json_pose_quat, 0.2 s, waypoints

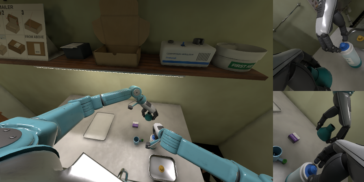R 385 44 947, -1 2 -100, 91 42 0, 31, tips 15 24 125, 21 70 126, 4 69 126. L 479 125 970, 0 0 -100, -17 98 0, 45, tips 15 -16 124, 21 -76 125, 4 -77 125. Base. Camera 106 38 1514, 69 34 -64, 44 -90 0
{"right": {"position": [0.385, 0.044, 0.947], "rotation": [0.008, -0.541, -0.841, -0.006], "gripper": 0.031, "thumb": [0.015, 0.024, 0.125], "index": [0.021, 0.070, 0.126], "middle": [0.004, 0.069, 0.126]}, "left": {"position": [0.479, 0.125, 0.970], "rotation": [0.001, 0.088, -0.996, 0.000], "gripper": 0.045, "thumb": [0.015, -0.016, 0.124], "index": [0.021, -0.076, 0.125], "middle": [0.004, -0.077, 0.125]}, "base": [0.000, 0.000, 0.000]}

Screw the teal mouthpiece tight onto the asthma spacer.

{"right": {"position": [0.390, 0.031, 0.947], "rotation": [0.062, -0.541, -0.838, -0.039], "gripper": 0.059, "thumb": [0.015, 0.008, 0.125], "index": [0.021, 0.085, 0.126], "middle": [0.004, 0.085, 0.126]}, "left": {"gripper": 0.030, "thumb": [0.018, -0.050, 0.114], "index": [0.020, -0.054, 0.120], "middle": [0.005, -0.063, 0.121]}}
